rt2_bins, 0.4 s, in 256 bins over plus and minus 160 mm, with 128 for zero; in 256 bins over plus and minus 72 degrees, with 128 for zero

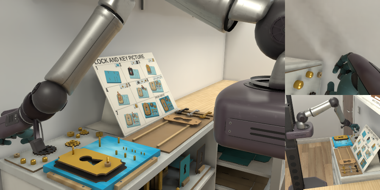R 692 174 50, 50 -50 -71, 70 71 0, 12, tips 17 28 107, 17 66 108, 7 43 74, -10 40 66, -22 40 59. Base. Camera 7 582 346, 53 -82 -22, -84 -55 0

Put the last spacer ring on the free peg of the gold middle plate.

0 130 129 119 127 127 128 224 128 128 128 128 128 128 128 128 128 128 128 128 128 128 128 128 128 128
